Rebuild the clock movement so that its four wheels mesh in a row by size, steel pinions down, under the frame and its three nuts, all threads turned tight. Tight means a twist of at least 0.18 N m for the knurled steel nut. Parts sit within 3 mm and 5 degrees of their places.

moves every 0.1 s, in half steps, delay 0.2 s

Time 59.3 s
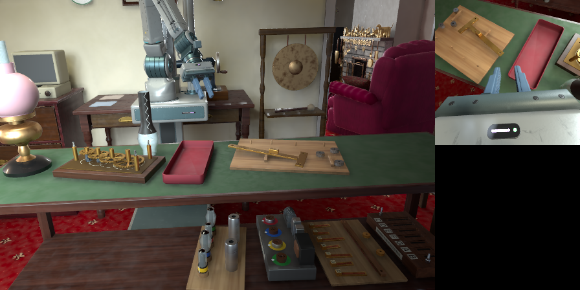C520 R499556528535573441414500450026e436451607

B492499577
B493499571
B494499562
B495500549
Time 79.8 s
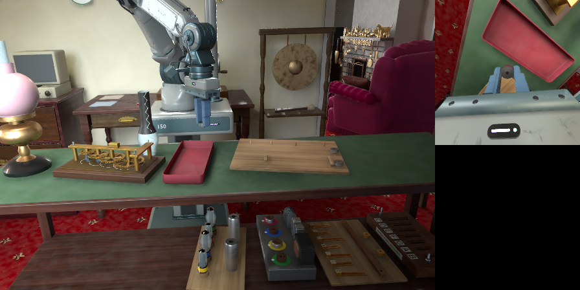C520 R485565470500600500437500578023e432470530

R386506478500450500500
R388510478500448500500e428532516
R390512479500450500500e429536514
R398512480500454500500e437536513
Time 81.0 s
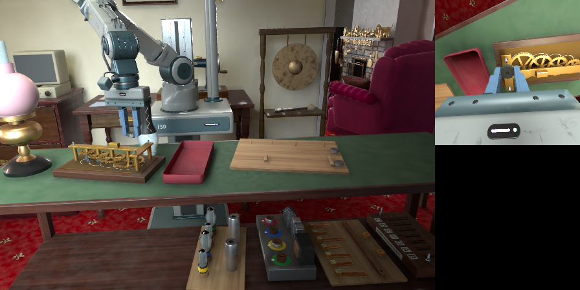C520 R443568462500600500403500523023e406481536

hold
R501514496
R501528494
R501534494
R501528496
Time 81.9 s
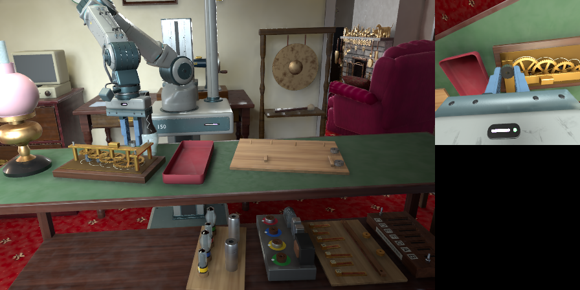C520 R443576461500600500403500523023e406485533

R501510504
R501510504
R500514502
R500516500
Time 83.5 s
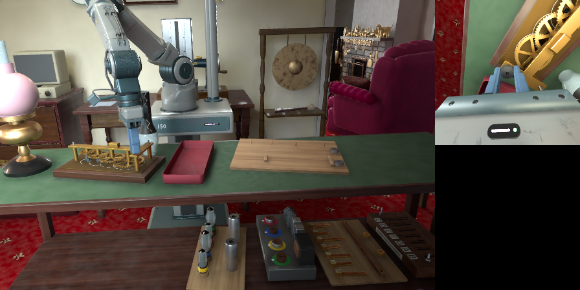C520 R443580461500600500476500597023e415477532

R500506498500618500500
R500506498502616502500
R500506498502616502500e538484492
R500506498500618500500
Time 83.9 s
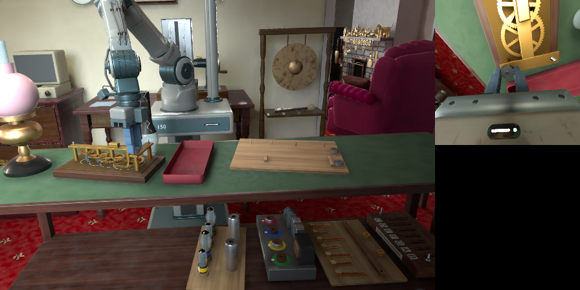C520 R443580461500600500554500584023e424473531

R500506498500618500500
R500506498500618500500
R500506498500616500500
R498506498500616502500
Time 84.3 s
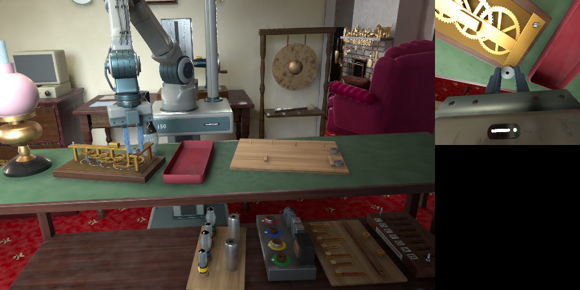C520 R443580461500600500598500519023e431469531

R498506498500618502500e536494494
R498506498500618502500
R498506498500618500500
R498506500500618502500
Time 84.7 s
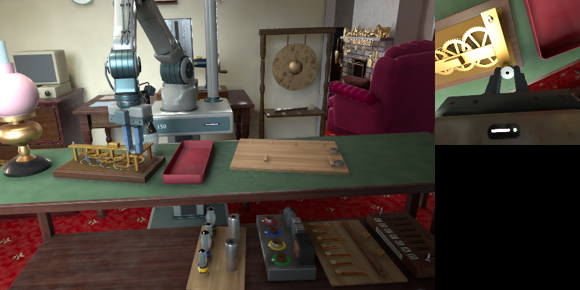C520 R443580461500600500581500442023e439468530

R498506500500618502500
R498506500500616502500
R498506500500616500500
R498506500502618502500e532500491
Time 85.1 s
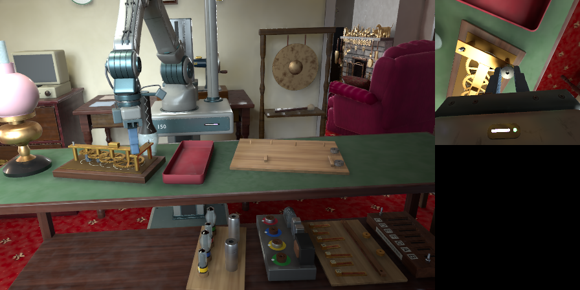C520 R443580461500600500514500401023e447466529

R498506500502618502500
R498506500500618502500
R498506500500618502500
R498506500500618502500
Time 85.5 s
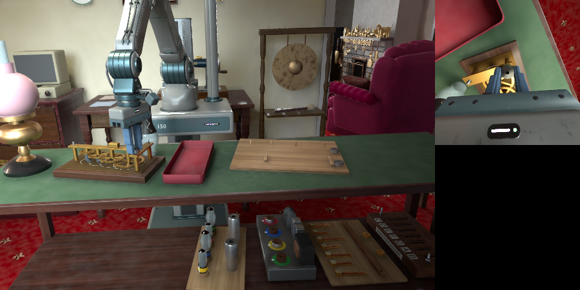C520 R443580461500600500438500422023e453466528

R500506500500616502500
R500506500500610502500
R498504500500572502500
R498504500500530502500
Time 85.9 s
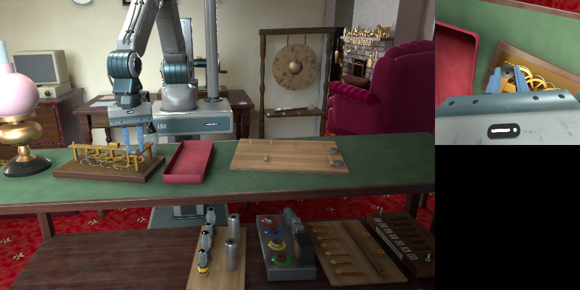C520 R443580461501600500401501490023e461467527

hold
hold
R498504500500500502511
R498502500500490500500
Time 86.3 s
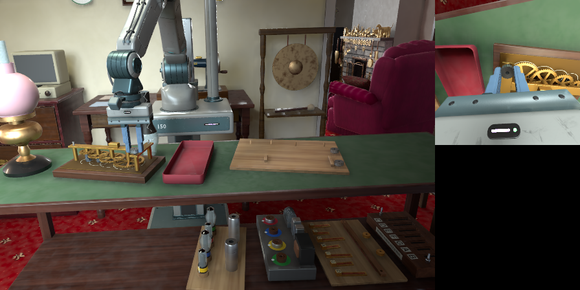C520 R443580461501600500400501503023e463467527

R498502500500454500500
R500498500500416500500
R500498498500396500500
R500498498500392500500
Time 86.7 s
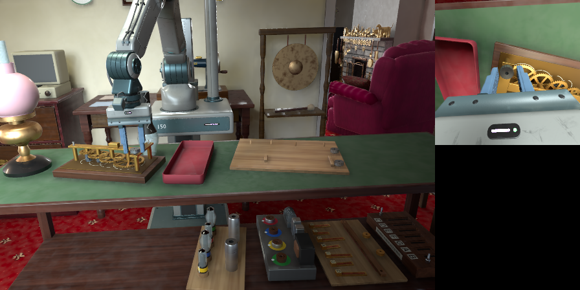C520 R443580461500600500404500474034e460467527

R500500500500390500500
R500500502500390500500
R500500500500390498500
R500500500500390498500
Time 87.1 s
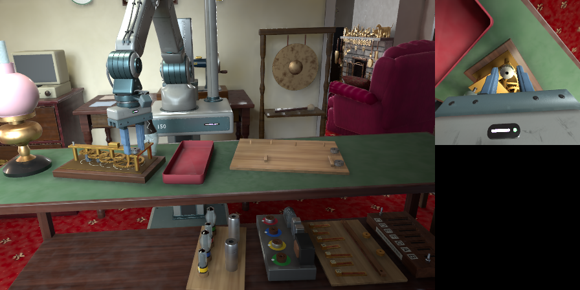C520 R443580461500600500449500414034e454466528

R500500500500390498500e460502505
R500500500500392500500
R500500500500392500500
R500500500500390500500
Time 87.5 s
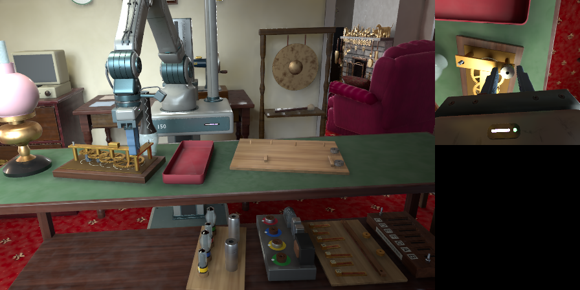C520 R443580461500600500523500403034e447466529

R500500500500390498500
R500500500500392498500e459508503
R500500500500392500500
R500500500500390500500
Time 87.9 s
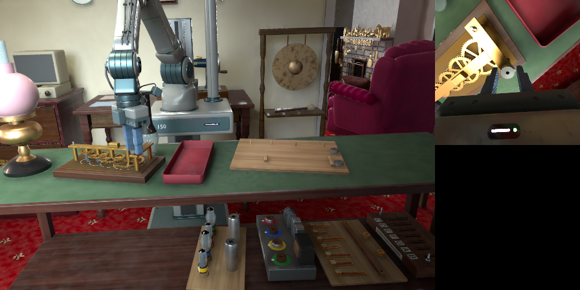C520 R443580461500600500584500446034e440467530

R500500500500390500500
R500500500500390500500
R500500500500392500500
R500500500500392500500e457516503
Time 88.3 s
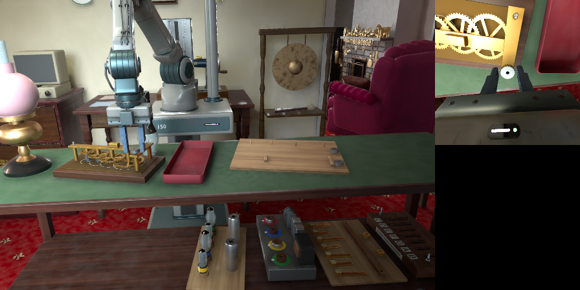C520 R443580461500600500598500520034e433469531

R500500500500390498500
R500500500500390498500
R500500500500392500500
R500500500500398500500
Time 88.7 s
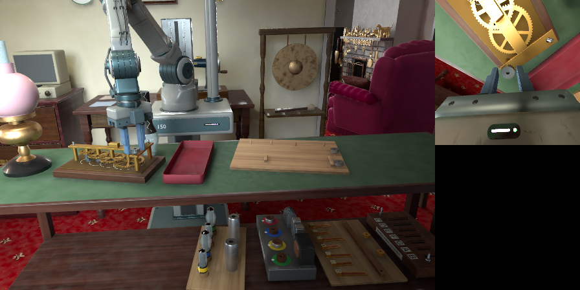C520 R443580461500600500556500583034e424472531

R500500500500426500500
R500500500500458500466
R502500500500482500500
R500500498500500500500
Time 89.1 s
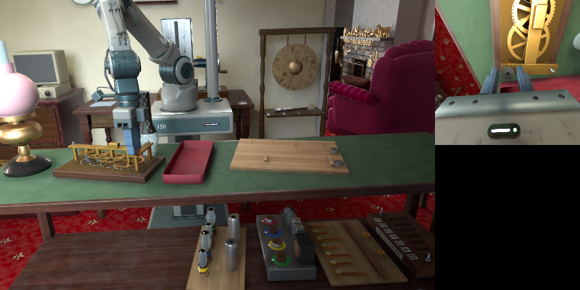C520 R443580461500600500506500600023e420474532

R500502500500542500500
R500502500500584500500e525486498
R500502500500608500500
R500502500500612500500
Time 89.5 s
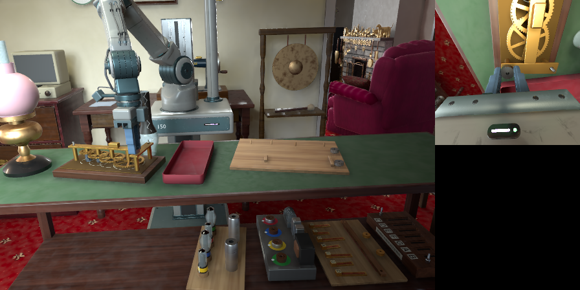C520 R443580461500600500531500595023e422473531

R500502500500612502500
R500502500500612502500
R500502498500612502500e535490496
R500502498500612502500
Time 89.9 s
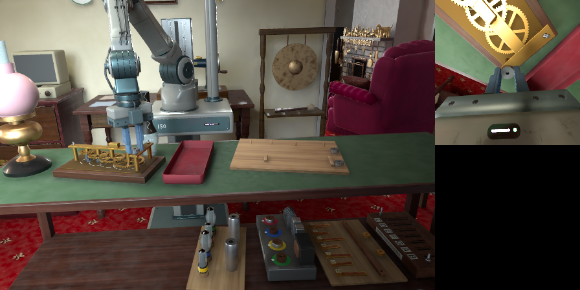C520 R443580461500600500589500545023e430470531

R500502498500612502500
R500502500500612502500
R498502500500612502500
R498502500502612502500
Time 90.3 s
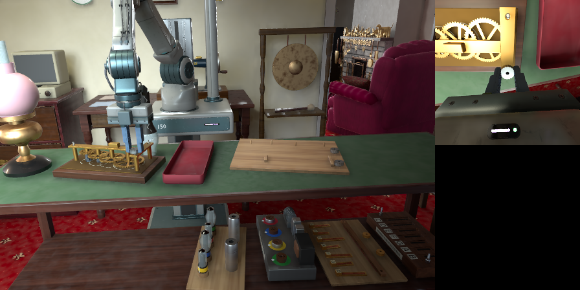C520 R443580461501600500595499469023e437468530

R498502500502612502500
R498502500502612502500e532498493
R498502500502612502500
R498502500502612502500
